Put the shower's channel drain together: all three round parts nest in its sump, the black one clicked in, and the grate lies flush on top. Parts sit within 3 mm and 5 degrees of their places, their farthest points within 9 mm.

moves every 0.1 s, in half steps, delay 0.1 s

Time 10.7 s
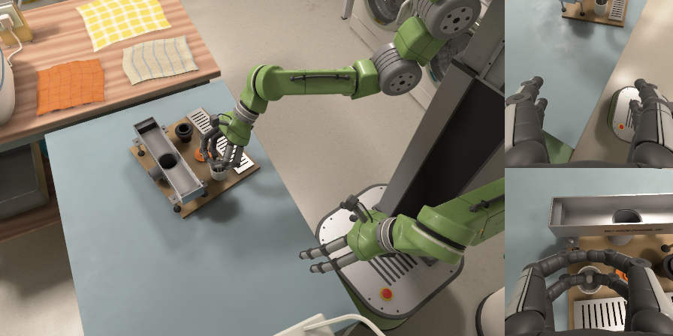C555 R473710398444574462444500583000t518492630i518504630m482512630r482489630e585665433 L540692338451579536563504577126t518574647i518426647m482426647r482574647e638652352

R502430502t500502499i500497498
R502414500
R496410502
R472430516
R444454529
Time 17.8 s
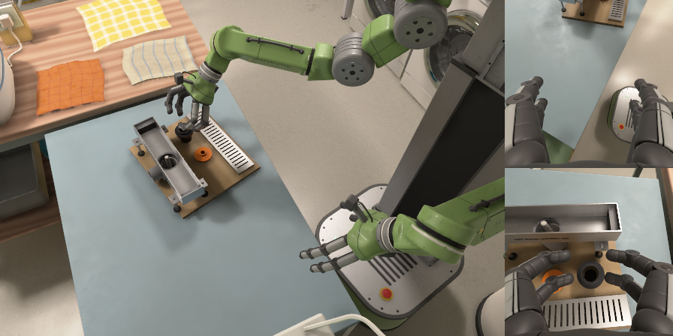C555 R449710430443573462444500583044t518470631i518530631m482530631r482470631e560662438 L540692338451579536563504577126t518574647i518426647m482426647r482574647e639652352

R498522498t500506500i500497500m500497500r500503500
R500518500t500508500i500495500m500495500r500505500
R502514500t500506500i500495500m500495500r500505500
R504508500i500495500m500495500r500505500
Ri500495500m500495500r500505500
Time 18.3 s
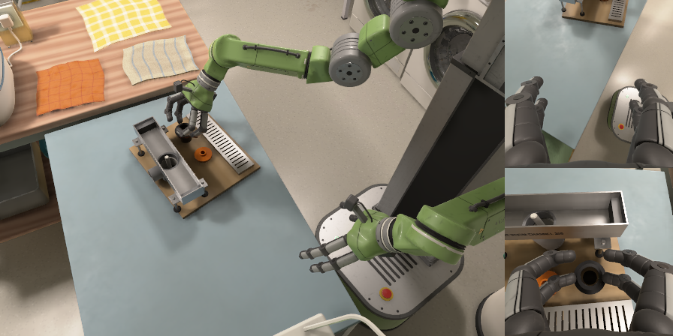C555 R448716430444573462444500583033t518477631i518526631m482526631r482474631e558662438 L540692338451580536563504577126t518574647i518426647m482426647r482574647e639652352

Rt500501500i500495500m500500499r500501500
Rt500502500i500495500m500501500r500500499
Rt500503500i500495500
Rt500503500i500495500
Rt500503500i500495500
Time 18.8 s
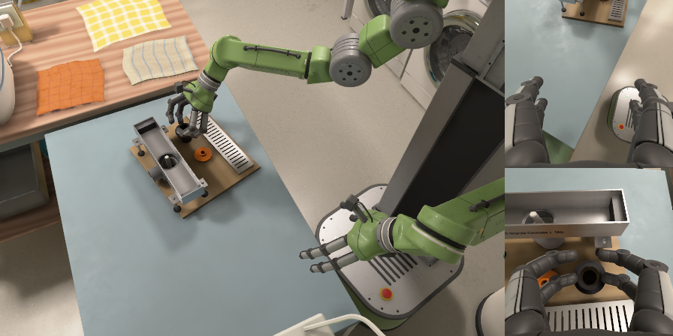C555 R448716430444573462444500583023t518479631i518519631m482526631r482475630e559662438 L540692338451579536563504577126t518574647i518426647m482426647r482574647e638652352

Rt500503500i500495500
Ri500495500r500500501
Rt500502500i500495500
Rt500502500i500495500
Rt500502500i500495500
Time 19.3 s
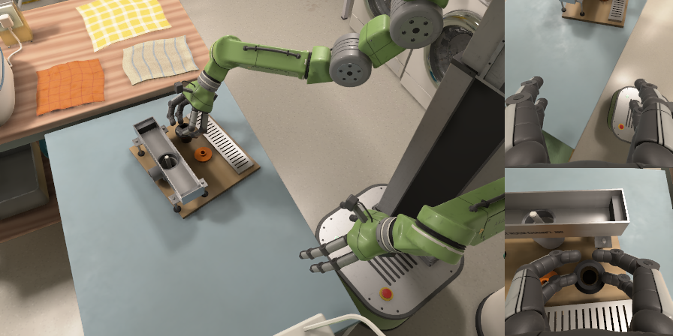C555 R448716430444573462444500583012t518483631i518511631m482526631r482475631e559662438 L540692338451579536563504577126t518574647i518426647m482426647r482574647e639652352

Rt500502500i500494500
Rt500503500
hold
Rt500502500
Rt500502500
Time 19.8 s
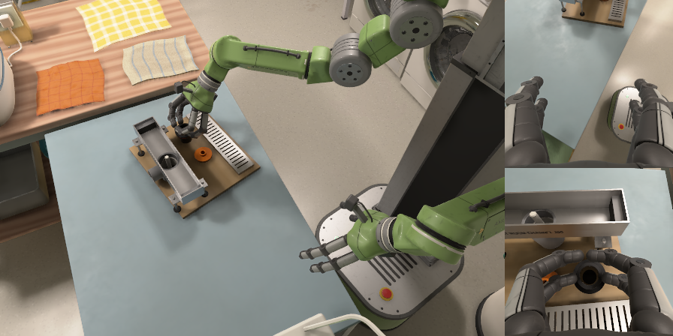C555 R448716430444573462444500583001t518487631i518504631m482526631r482475631e559662438 L540692338451579536563504577126t518574647i518426647m482426647r482574647e638652352

Rt500503500
hold
Rt500503500
hold
Rt500503500
Rt500503499
Rt500503499i500499499
Rt500503499
Rt500503499
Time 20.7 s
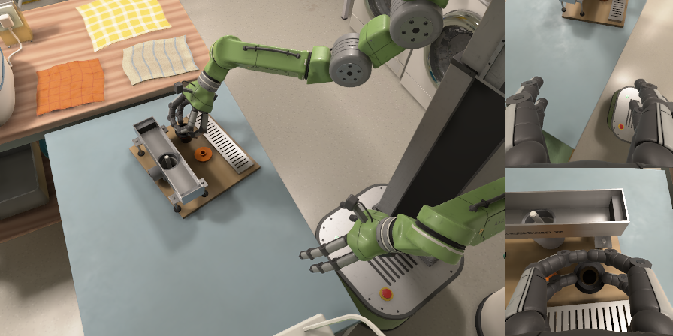C555 R448716430444573462444500583000t518493631i518506632m482526631r482475631e559662438 L540692338451579536563504577126t518574647i518426647m482426647r482574647e639652352

Rt500503499
Rt500498499m500499499r500501499
Rt500500498i500495497m500496498r500504498
R500496500
R500484500
R502468500
R502446500
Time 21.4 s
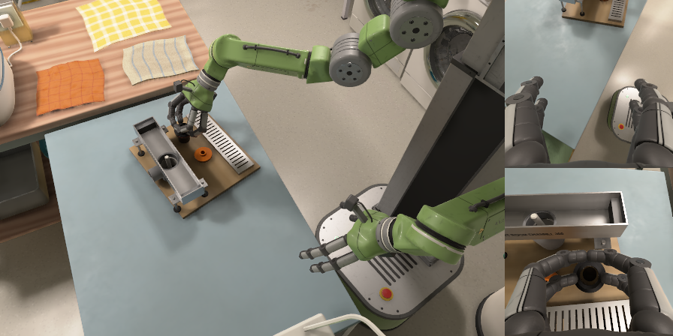C555 R448714430444573462444500583000t518492630i518504630m482525630r482476630e559662438 L540692338451580536563504577126t518574647i518426647m482426647r482574647e639652352

R504430498
R504416494
R506414482
R514428458
R521450434
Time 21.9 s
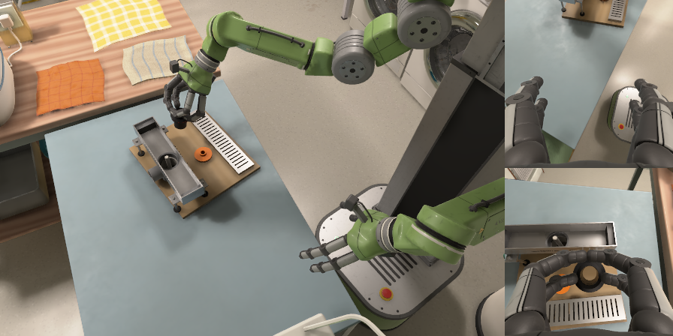C555 R449696427443573462444500583000t518492630i518504630m482525630r482476630e560659437 L540692338451580536563504577126t518574647i518426647m482426647r482574647e639652352

R527474422
R527486422
R523494438t500501499i500497498
R514496460
R506498482i500498498
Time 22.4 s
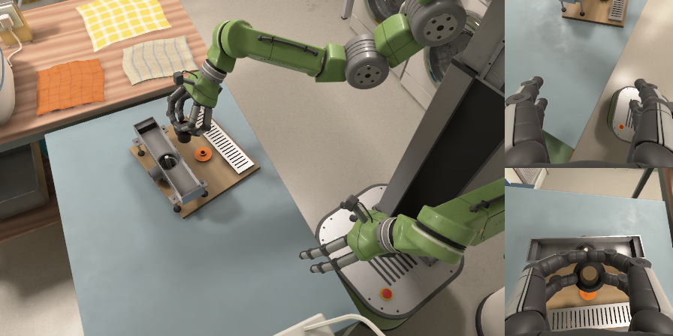C555 R454691410443573462444500583000t518491630i518504630m482525630r482476630e565659433 L540692338451579536563504577126t518574647i518426647m482426647r482574647e638652352

hold
R502500500
hold
hold
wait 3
R486498490
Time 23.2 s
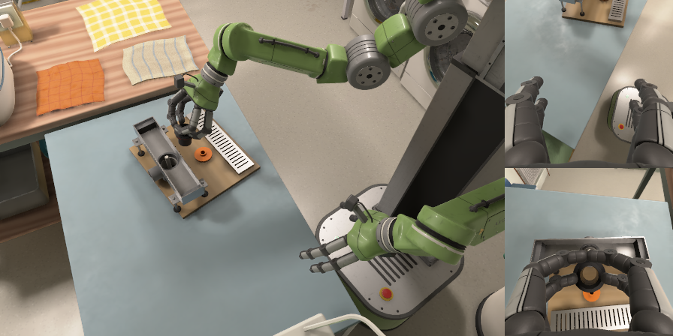C555 R455691408444573462444500583000t518491630i518504630m482525630r482476630e566659433 L540692338451579536563504577126t518574647i518426647m482426647r482574647e639652352

R468498478
R450498465
R444502461
R454514469
R474530484
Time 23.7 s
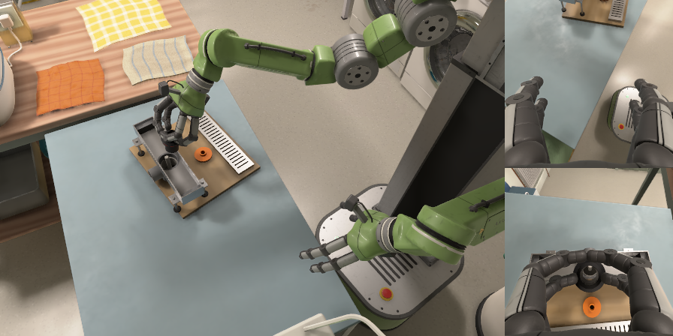C555 R446691402444573462444500583000t518491630i518504630m482525630r482476630e557658431 L540692338451579536563504577126t518574647i518426647m482426647r482574647e638652352

R494544494
R502548498
R504544500
R502538500
R502532500
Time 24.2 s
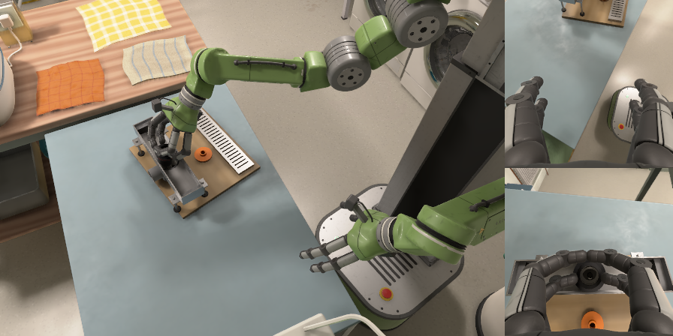C555 R442703400444573462444500583000t518491630i518504630m482525630r482476630e554659430 L540692338451579536563504577126t518574647i518426647m482426647r482574647e639652352

R504528502
R502524502
R504524500m500497500
R504524500
hold
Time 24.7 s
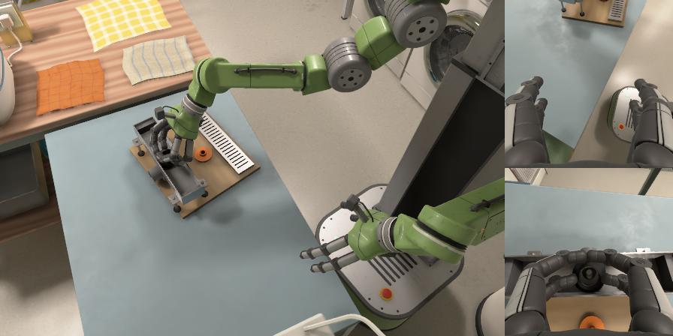C555 R442707400443573462444500583000t518491630i518504630m482525629r482475629e554659430 L541691338451579536563504577126t518574647i518426647m482426647r482574647e639652352

hold
hold
hold
hold
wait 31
R504506500
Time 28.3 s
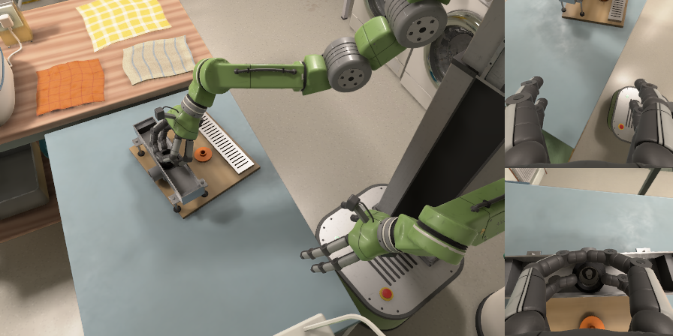C555 R442708400443573462444500583000t518491630i518504630m482525629r482475629e554659430 L541691338451579536563504577126t518574647i518426647m482426647r482574647e638652352

R504494500500498498500
R500492498504498492500
R496490496510500484500r500503500
R496490496514500478500
R498490496516500478500m500497499
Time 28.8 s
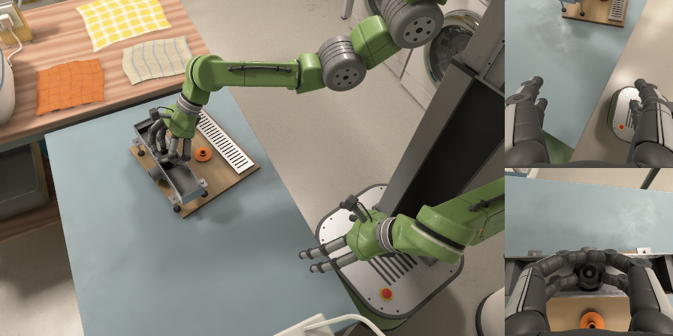C555 R441707400449579465444500583000t518491630i518504630m482525630r482476630e551658430 L540692338451580536563504577126t518574647i518426647m482426647r482574647e638652352

R500494498510500486500
R500496500504500494500
hold
hold
hold
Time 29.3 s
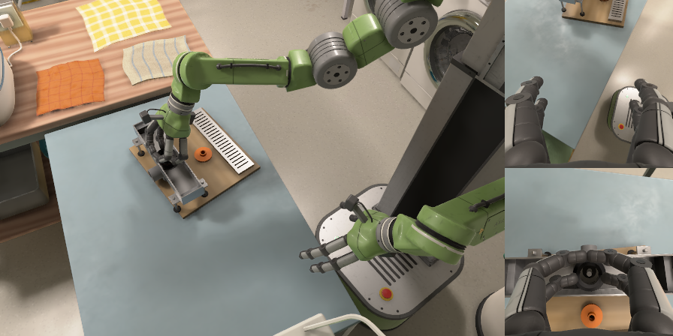C555 R441706400457585470443500583000t518491630i518504630m482525630r482476630e545654428 L540692338451579536563504577126t518574647i518426647m482426647r482574647e639652352

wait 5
R504502500
R506508502
R506514502500500502500
R504516502498500504500
R504516500494500508500
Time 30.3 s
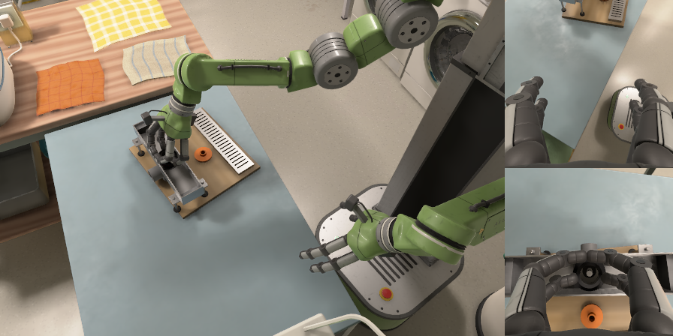C555 R442708400456585470443500582000t518491630i518504630m482525630r482476630e546655428 L540692338451579536563504577126t518574647i518426647m482426647r482574647e639652352

R504514500494500510500
R504508500
Ri500497499
R502500500
hold
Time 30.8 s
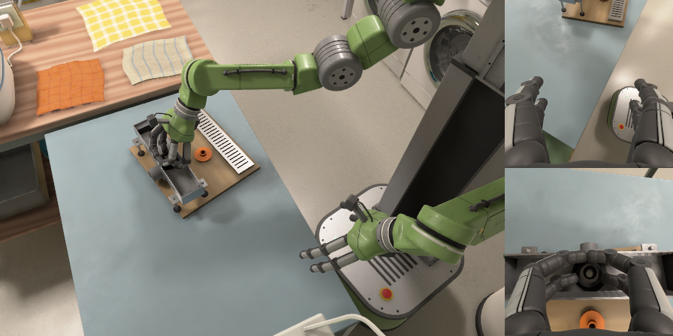C555 R442711400452582468444500583000t518491630i518504630m482524630r482476630e548657429 L540692338451579536563504577126t518574647i518426647m482426647r482574647e639652352

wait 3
Rt500498500i500501499m500498499r500501499
Rt500489501i500513501m500502500r500497500
Rt500481501i500521501m500506501r500493501
Rt500481502i500525501m500507501r500493501
Rt500484501i500521500r500494501
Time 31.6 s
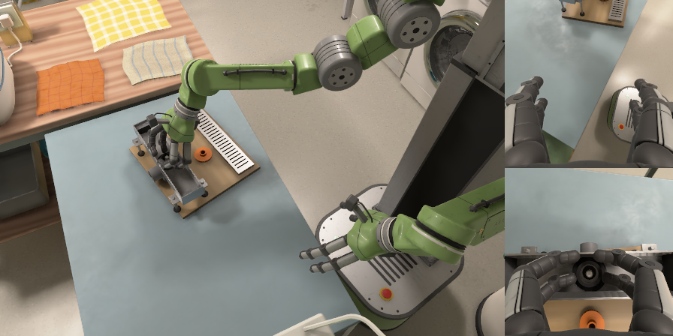C555 R442711400452582468444500583024t518478631i518518631m482528631r482472631e548657429 L540692338451579536563504577126t518574647i518426647m482426647r482574647e639652352

Rt500488501i500516499m500503500r500497500
Rt500491501i500510499
Ri500503499
Rt500497500i500497500
Rt500499500i500495501
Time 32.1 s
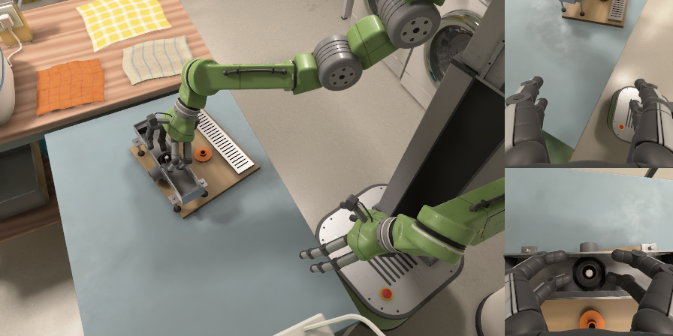C555 R442711400452582467443500582056t518464631i518537630m482532631r482468631e548657429 L540692338451579536563504577126t518574647i518426647m482426647r482574647e639652352

Rt500501500
hold
Rt500502500i500498500
R502496500496500504500t500503501
R500492498492500512500
R498488498490500516500t500502500
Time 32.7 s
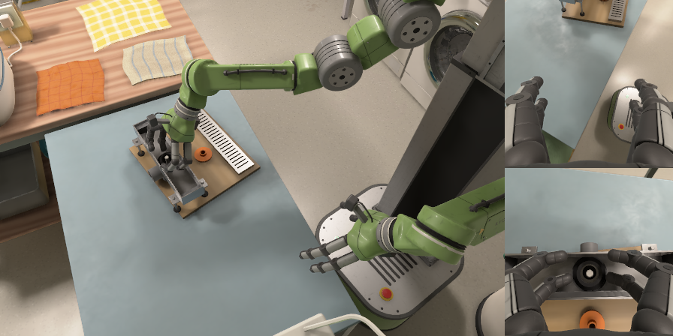C555 R442711400452581467443500582050t518466631i518532630m482532631r482468631e549657429 L540692338451579536563504577126t518574647i518426647m482426647r482574647e639652352

R498484498490500516500t500502500
R500488500492500512500t500501499
hold
hold
Rr500501500
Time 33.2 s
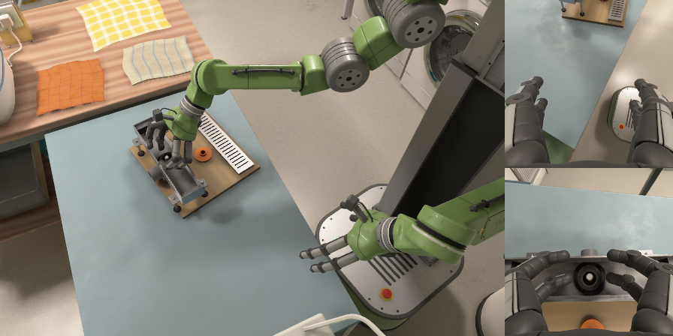C555 R441708399444573461443500582047t518468631i518531630m482532631r482468631e553659430 L540692338451579536563504577126t518574647i518426647m482426647r482574647e639652352

Rt500505500i500494500m500494500r500506500
Rt500511500i500488500m500489500r500512500
Rt500511500i500488500m500488499r500512499
Rt500501500i500499500m500498499r500501499
Rt500501499i500497498m500496498r500504498
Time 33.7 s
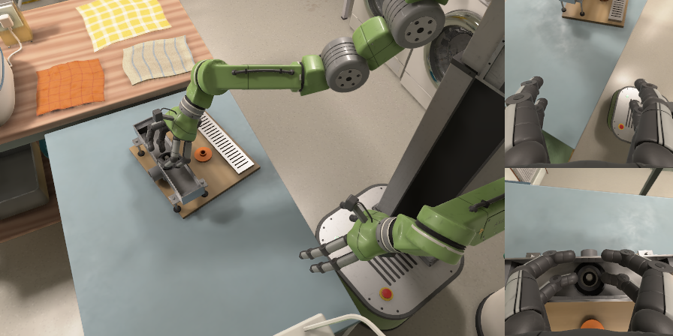C555 R441708399443573461443500582028t518478630i518522631m482523631r482478631e553659430 L540692338451579536563504577126t518574647i518426647m482426647r482574647e639652352

Rt500500501i500497500m500496500r500504500
Rt500503501r500504501
Rt500504500r500502501
Rt500502499i500498499m500498499r500502499
Rt500505498i500493497m500493497r500507497
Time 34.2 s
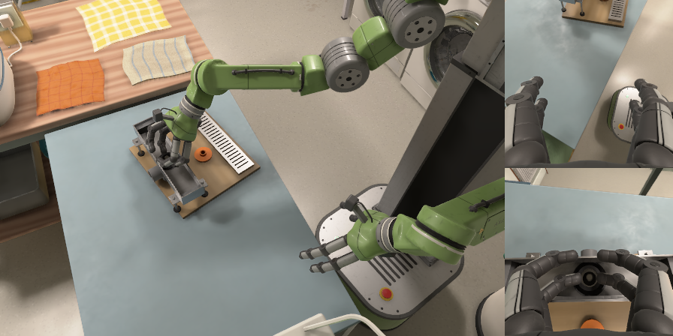C555 R441708399443573461443500582022t518480631i518518630m482518630r482482630e553659430 L540692338451579536563504577126t518574647i518426647m482426647r482574647e639652352

Rt500499500i500499500m500499500r500501500
Rt500503499i500495499m500496499r500504499
R502500500t500500501i500503502m500503502r500497502
R502506500
R502512500
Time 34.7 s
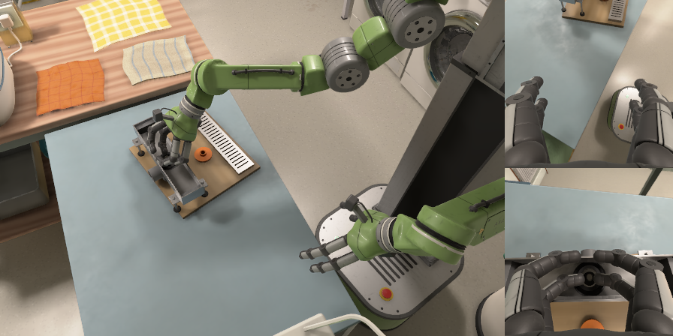C555 R441708399443573461443500582015t518483630i518514629m482514629r482486629e553659430 L540692338451579536563504577126t518574647i518426647m482426647r482574647e639652352

R502516500
R504522500
R504528500m500502501r500498501
R504534500r500498502
R506540500m500503502
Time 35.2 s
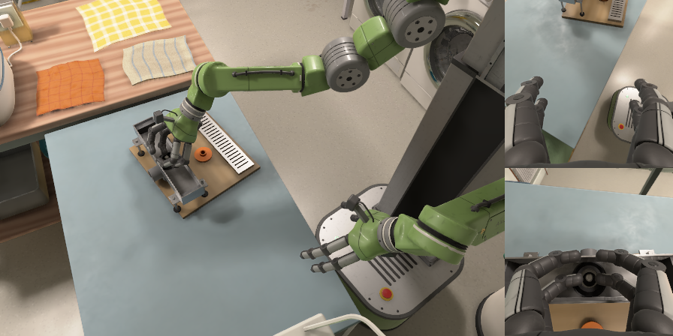C555 R441710399443572461444500583018t518483631i518517631m482516629r482483629e553659430 L541691338451579536563504577126t518574647i518426647m482426647r482574647e638652352

R506542502500500498500m500503503r500498504
Rm500503504
R506542502m500503505r500498505
Rm500504505r500497506
Rt500499500i500501500m500505505r500496506
R506532500t500496500i500504500m500510505r500492506
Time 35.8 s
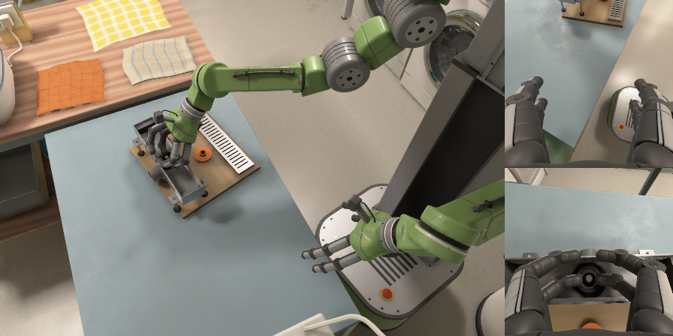C555 R441710399442572462444499583018t518482631i518517631m482516628r482483628e552659430 L541691338451579536563504577126t518574647i518426647m482426647r482574647e638652352

R506514500i500504500m500511506
R506488500m500512506r500490507
R506456500m500512505r500489506
R520440512r500492504e522502504
R546448530498500504500m500498498r500501498e546510510
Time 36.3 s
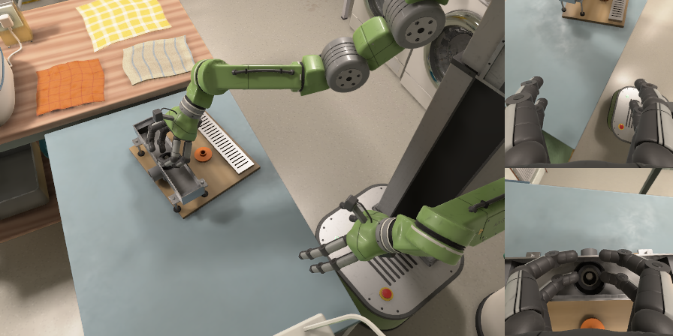C555 R441707399444573462444500583026t518479631i518521631m482526634r482475634e553659430 L540692338451580536563504577126t518574647i518426647m482426647r482574647e638652352

R571472549m500494497r500505496e570516515
R583486557498500504500m500494497r500505496e580514513
R577508553e578514509
R564530545498500502500
R542554528
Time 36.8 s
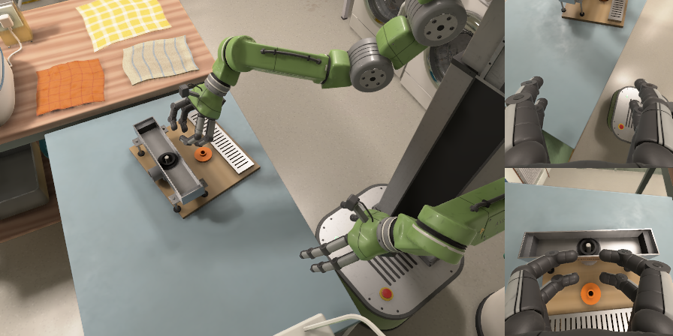C555 R457700411441571461444499583027t518478631i518521631m482522631r482478631e570662433 L541691338451579536563504577126t518574647i518426647m482426647r482574647e639652352

R520568514
R506566504
R502550500
R502530500
hold
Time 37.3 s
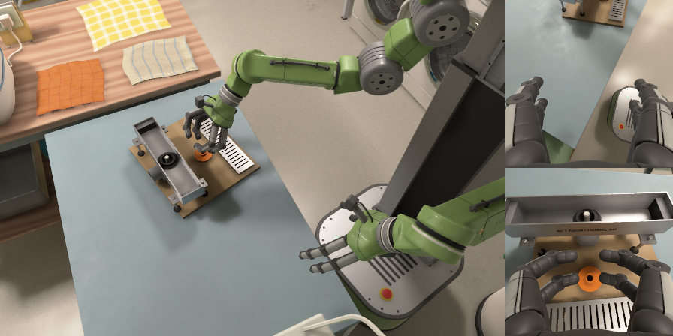C555 R462714414441571460444500583027t518478631i518521631m482522631r482478631e575665433 L540692338451579536563504577126t518574647i518426647m482426647r482574647e638652352

hold
hold
R502502500
R500514498
R500524498
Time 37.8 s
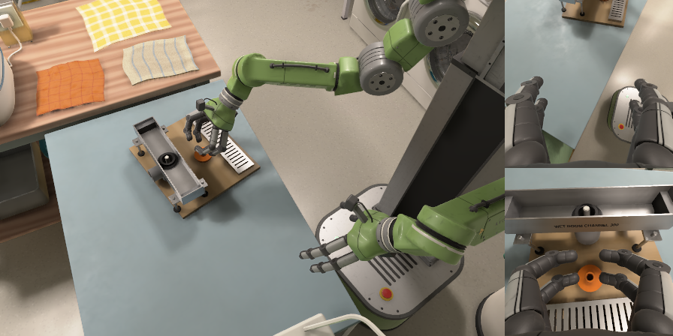C555 R462716414441571460444500583027t518478631i518521631m482522631r482478631e575665433 L540692338451579536563504577126t518574647i518426647m482426647r482574647e638652352

R500526500
R500522500t500501500i500497500m500497500r500503500
R502520500t500503500i500495500m500495500r500505500
R504516500t500504500i500495500m500495500r500505500
R502508500t500504500i500495500m500495500r500505500
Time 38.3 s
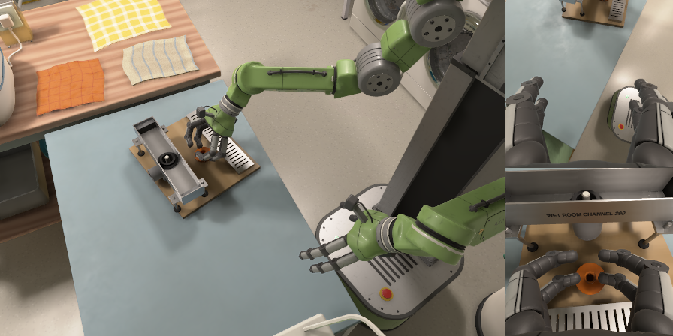C555 R462723414442571460444500583023t518480631i518519631m482520631r482481631e574665433 L540692338451579536563504577126t518574647i518426647m482426647r482574647e638652352

Rt500503500i500495500m500495500r500505500
Rt500503500i500495500m500495500r500505500
Rt500503500i500495500m500500499r500500499
Rt500504500i500495500m500500499r500500499
Rt500504500i500495500
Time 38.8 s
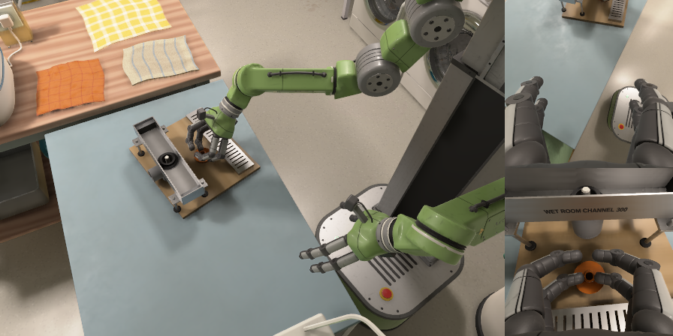C555 R462724414441571460444500583010t518485631i518512631m482515632r482485631e574666433 L540692338451579536563504577126t518574647i518426647m482426647r482574647e638652352

Rt500504500i500495500
Rt500504500i500495500
Rt500504500
Rt500504500
Rt500504500
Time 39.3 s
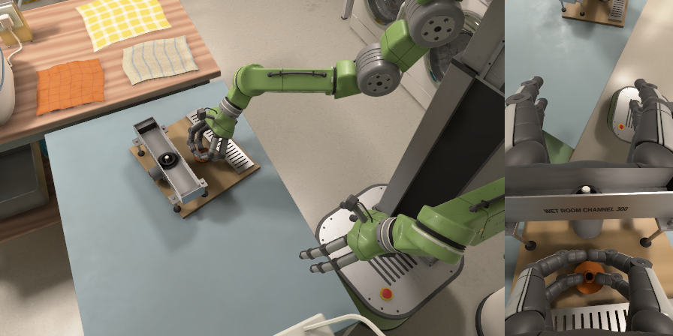C555 R462724414441571460444500583000t518491631i518505631m482516631r482484631e574666433 L540692338451579536563504577126t518574647i518426647m482426647r482574647e638652352

Rt500500499i500498499
Rt500501498i500495497m500496498r500504498
hold
R502496502
R502486502r500503499
R502472500
R502454500
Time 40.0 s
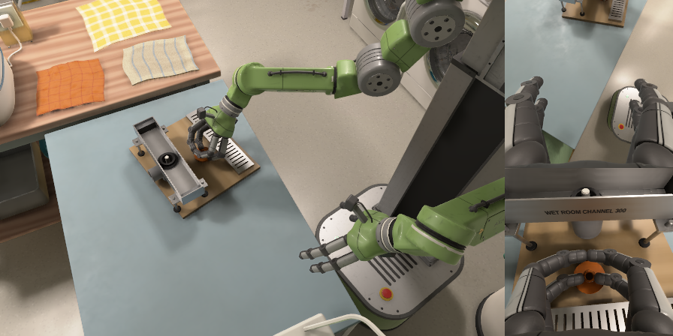C555 R462722414441571460444500583000t518492631i518504631m482515630r482485630e574666433 L540692338451579536563504577126t518574647i518426647m482426647r482574647e638652352

R500438500
R500426500
R496418496m500497499
R484424486
R472438476t500501499i500497498
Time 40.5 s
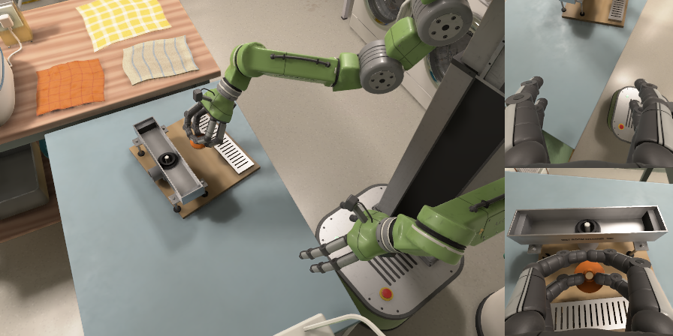C555 R461705413441571461444500583000t518492631i518504631m482515630r482485630e575663433 L540692338451579536563504577126t518574647i518426647m482426647r482574647e638652352

R468462474
R474480480
R486492490
hold
R504498500
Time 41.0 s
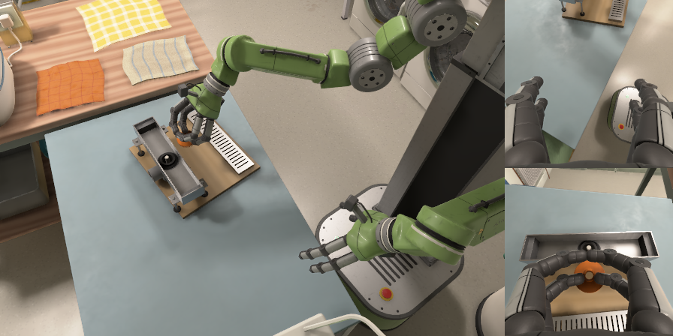C555 R455698409441571461444500583000t518491630i518504631m482515630r482485630e568661433 L540692338451580536563504577126t518574647i518426647m482426647r482574647e638652352

hold
hold
hold
R488500490
R472498480
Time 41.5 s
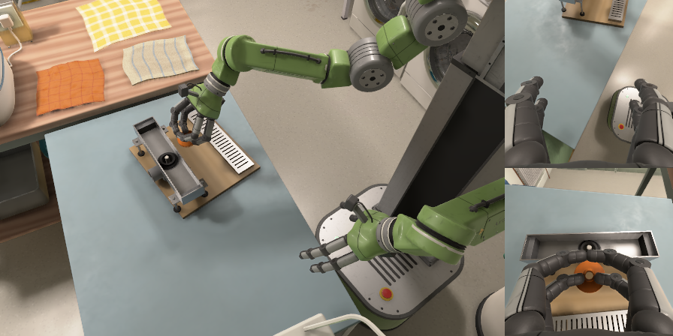C555 R455698409441571460444500583000t518491630i518504631m482515630r482485630e568661433 L540692338451579536563504577126t518574647i518426647m482426647r482574647e638652352

R456498470498498502500
R448498465i500498498
R454504469t500501499
R466508476
R484518486
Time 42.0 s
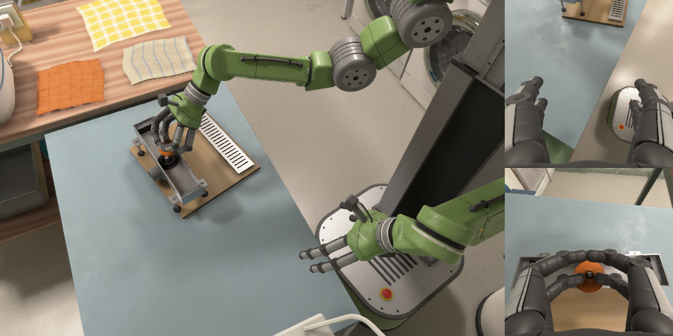C555 R443699401441570459443500582000t518491630i518504630m482515630r482485630e558660431 L540692338451580536563504577126t518574647i518426647m482426647r482574647e638652352

R496522496
R504522500500500502500
R504518500
R502514500
R502514500
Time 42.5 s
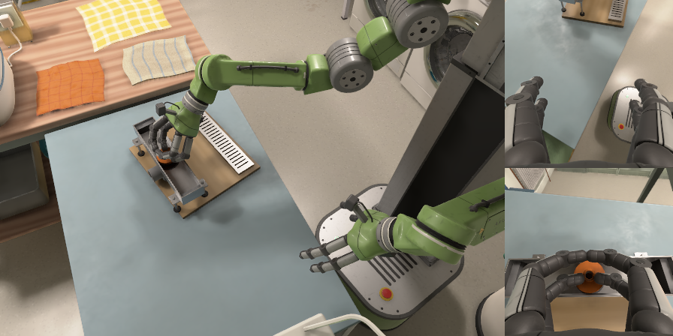C555 R442705400441570459443500582000t518491630i518504630m482515630r482485630e556660431 L540692338451579536563504577126t518574647i518426647m482426647r482574647e639652352

R502514500
R502512500
hold
R502500500
hold
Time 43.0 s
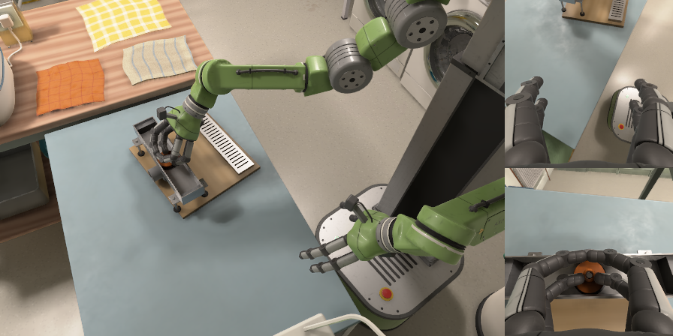C555 R442708400441570459443500582000t518491630i518504630m482515630r482485630e556660431 L540692338451579536563504577126t518574647i518426647m482426647r482574647e639652352

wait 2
Rt500500499i500499499m500498499r500502499
Rt500495500i500507500m500501499r500499499
Rt500489501i500515501m500505500r500495500
Rt500488502i500517501m500507501r500493501
Rt500492501r500494501
Rt500497499i500506500m500503500
Rt500500499i500501500r500499500
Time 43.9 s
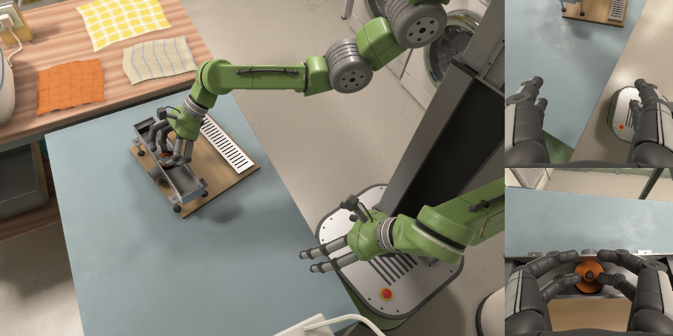C555 R442708400441570459443500582026t518478631i518521631m482521631r482479631e556660431 L540692338451579536563504577126t518574647i518426647m482426647r482574647e639652352

hold
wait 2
R502478500t500498500i500503500m500502500r500498500
R504460504500498500500t500492500i500508500m500508500r500492500
R514446514508484498500t500488503i500513504m500513504r500487504
R530450526518470496500t500490504i500512505m500512505r500488505
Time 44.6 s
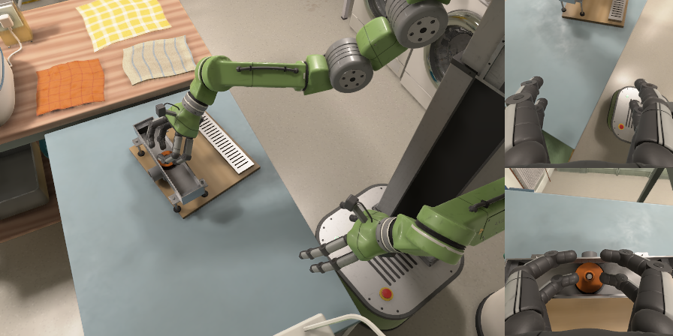C555 R442704400441569459443500582032t518476630i518524631m482524630r482476631e556660431 L540692338451579536563504577126t518574647i518426647m482426647r482574647e639652352

R542466540528452496500t500494503
R551492551534440494500i500503501r500497501
R555504557538434494500
R555506557538432492500
R557506555538432492500
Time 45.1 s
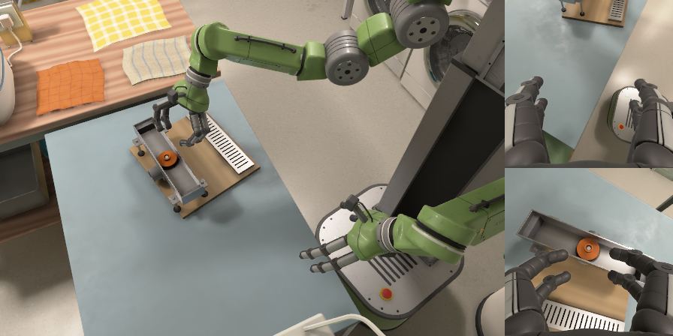C555 R453698410461582457415486550054t518466634i518535635m482535635r482465635e553657434 L540692338451579536563504577126t518574647i518426647m482426647r482574647e639652352

R557504555540432492500e482494506 Le500498500
R557512553542430492500
R553520551542428492500
R548542541540432492500
R540562532536438492500
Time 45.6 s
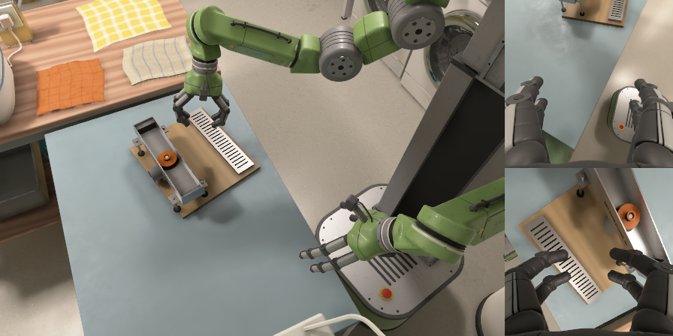C555 R467702424488596473402484486054t518465634i518535635m482535635r482465635e550655435 L540692338451579536563504577126t518574647i518426647m482426647r482574647e639652352

R532574522532446492500
R522576512526454494500
R516562506520466498500
R510542504514476500500
R508520504508488500500
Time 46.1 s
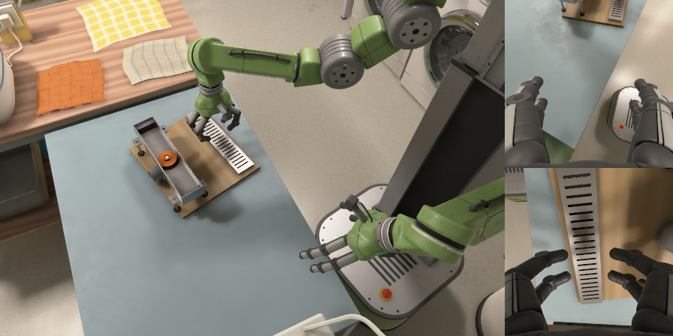C555 R474719430500600496418498442054t518465634i518535635m482535635r482465635e552659433 L540692338451580536563504577126t518574647i518426647m482426647r482574647e639652352

hold
R502500500
hold
R502500498
R502510500
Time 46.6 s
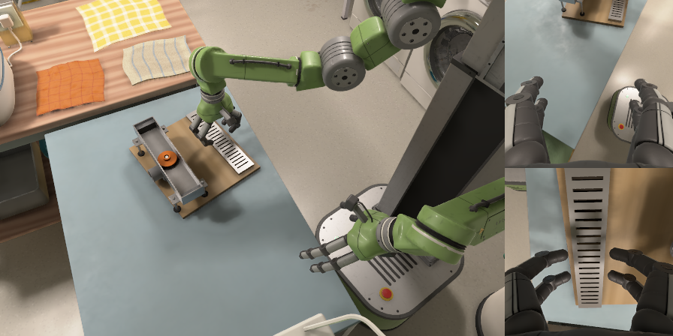C555 R475722431500600500421500438054t518465634i518535635m482535635r482465635e552660432 L540692338451579536563504577126t518574647i518426647m482426647r482574647e639652352

R502522500500502500500
R502524500
R502520500t500502498i500497496m500497496r500503496
R502516500500500502500t500506496i500495495m500495495r500505495
R504516500i500495496m500495496r500505496
